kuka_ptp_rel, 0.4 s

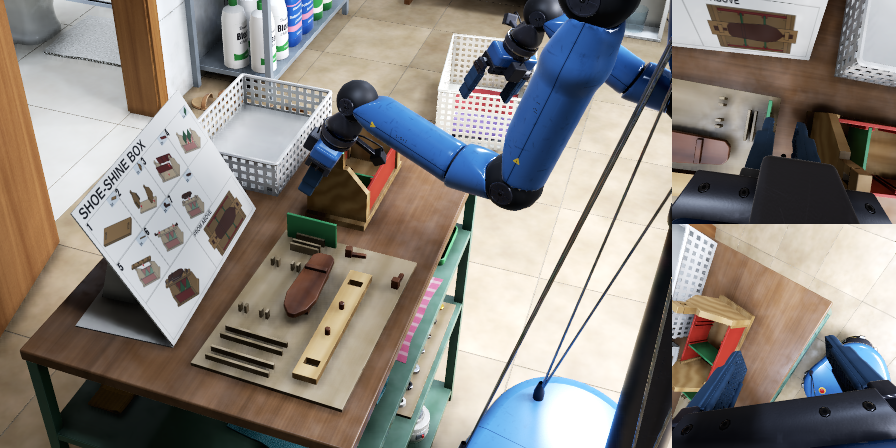R joints -5 -18 134 0 -91 -136, 397 -186 201, 42 4 -91, -56 -78 -30, 94. L joints -3 7 96 -7 -79 15, 569 214 134, 41 9 -91, 21 -98 0, 25. Torso joints 831. Base. Camera -273 1386 1152, 44 -66 -61, -83 -56 1

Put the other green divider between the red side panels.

L: PTP_REL {A1 2.37, A2 -2.74, A3 -0.13, A4 0.92, A5 3.11, A6 -2.05}
